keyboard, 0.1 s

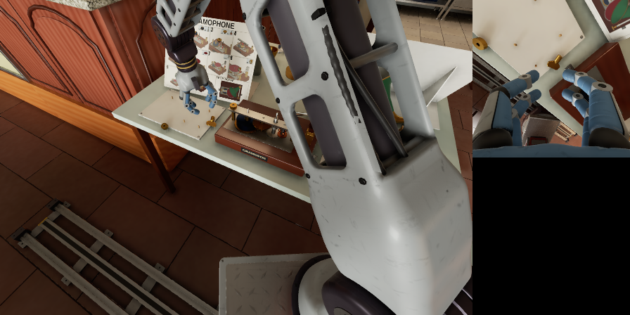R -118 441 569, 12 98 13, 90 -17 40, 36, tips 19 -26 147, 18 26 146, -18 26 146, -18 -26 147. Base. Head -3 53. Camera 554, 0 79 61, 100 0 0

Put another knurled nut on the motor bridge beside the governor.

> a9 f4 q7 l1
